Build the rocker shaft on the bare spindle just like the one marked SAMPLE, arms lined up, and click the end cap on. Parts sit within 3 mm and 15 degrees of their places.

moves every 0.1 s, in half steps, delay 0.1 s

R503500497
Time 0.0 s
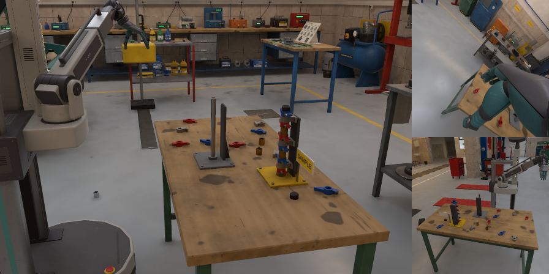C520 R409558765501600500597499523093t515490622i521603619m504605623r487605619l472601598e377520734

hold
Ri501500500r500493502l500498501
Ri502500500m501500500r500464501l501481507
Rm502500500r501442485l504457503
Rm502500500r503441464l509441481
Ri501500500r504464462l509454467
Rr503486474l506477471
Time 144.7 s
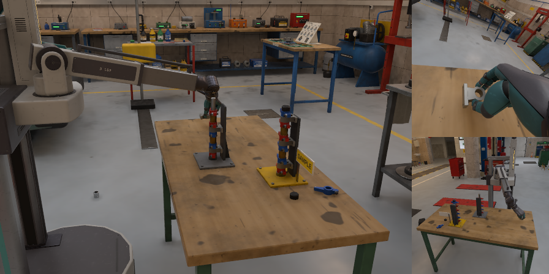C520 R502642731476597510538500592027t514527621i524568623m506568623r492529564l483531557e486589687

R501466448500544500500
R499460433500556500500
R495456421500566500500
R494452413500570500500
R493450409499572499500
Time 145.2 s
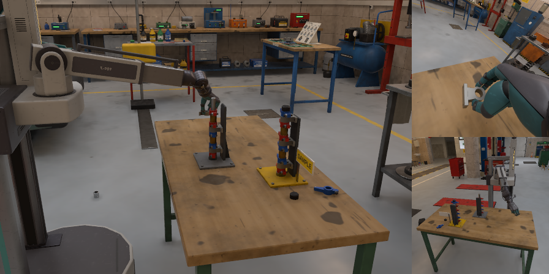C520 R501633715483596520577500564027t514527621i524568623m506568623r492529564l483531557e471581675

R491452410497570500500
R491452410499570501500t502520494m499486495
R493452409499572501500
R492452412497572500500
R491452410497572500500
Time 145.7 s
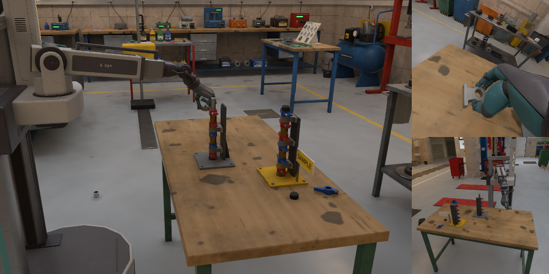C520 R499619691499596526600501504027t514526622i524568623m506568623r492529564l483531557e452569663

R492452412497570500500
R492452412497570500500
R493450409497572500500
R493450409499572501500
R493452409497572503500
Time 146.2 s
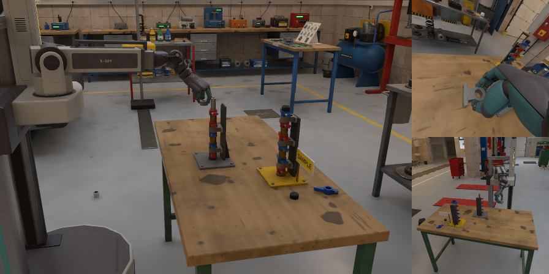C520 R497606668515596522582500442027t514526622i524568623m506568623r492529564l483531557e443558659

R493450409497572503500
R493450409499572501500
R491450410499572501500
R493450409497572503500
R493450409497572503500
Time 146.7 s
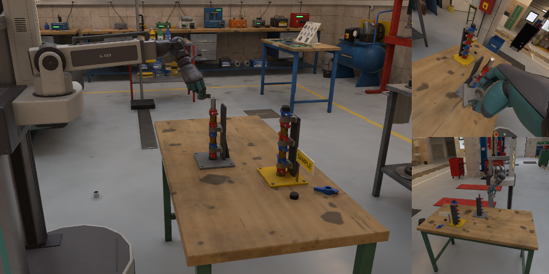C520 R494593643525596509530501404027t514526622i524568623m506568623r492529564l483531557e446547655

R491450410499570501500
R492452415499566501500t503521493m500487495
R495462429497554503500
R497472449497540503500
R498484472499522501500
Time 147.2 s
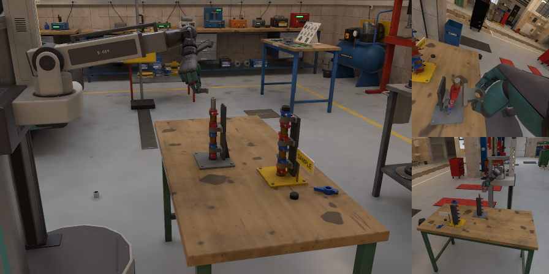C520 R492581622525597494474501404027t515526622i524568623m506568623r492529564l483531557e458537647

hold
hold
hold
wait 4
R522502491
R542504483500498500500
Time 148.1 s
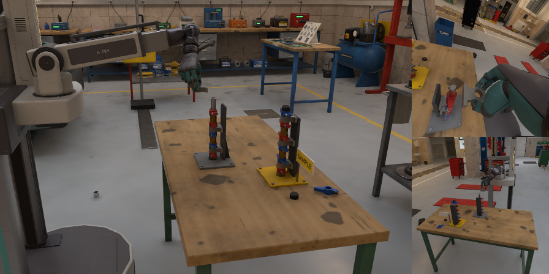C520 R491580619525597492468500405027t515526622i524568623m506568623r492529564l483531557e461536645

R556506475499496499500
R558506474500494497500
R549512479
R537518485
R522522491
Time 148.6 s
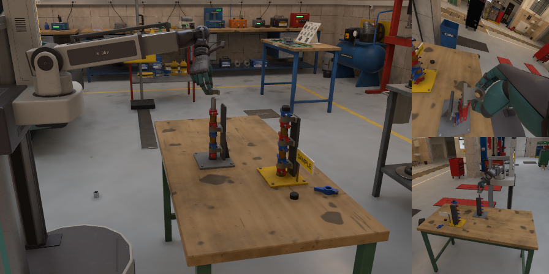C520 R504582614525596493471500404027t515526622i524568623m506568623r492529564l483531557e472537640

R509522498
R503522500
R501524499
R500532497
R500532497
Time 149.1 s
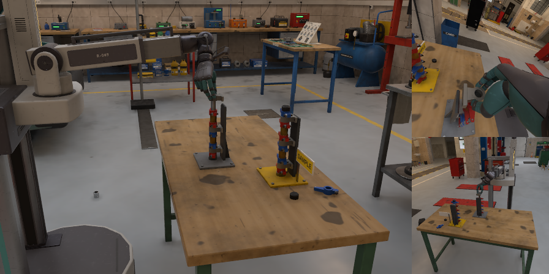C520 R507588613526596493471500404027t515526622i524568623m506567623r492529564l483531557e475542640

R501534499
R501534499
R500530497
R500524497
R503514497
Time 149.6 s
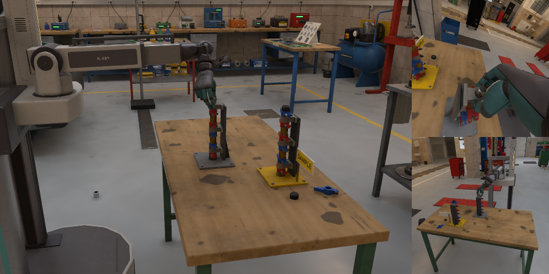C520 R507596613526596492471500404027t515526622i524567623m506567623r492529564l483531557e474549640

Rt500521493i499493499m500489496
R503506497500500500500
hold
Rt500516495i499494499m499492497r500500499
Rt500506499i500498500m500497499
Rt501500500i500501500m500501500r499500500l499500500
